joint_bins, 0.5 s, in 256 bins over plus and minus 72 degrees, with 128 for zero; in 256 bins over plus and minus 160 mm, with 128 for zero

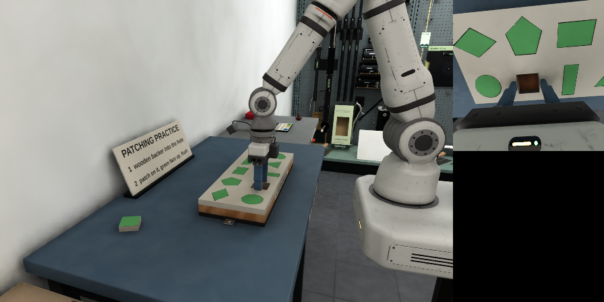R joints -10 16 131 0 33 13, 433 63 60, 0 0 -100, -6 -100 0, 51. Torso joints 572. Base. Camera 294 863 420, 27 -91 -32, -96 -28 -1

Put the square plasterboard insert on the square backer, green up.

126 127 121 128 136 128 148 128 128 128 128
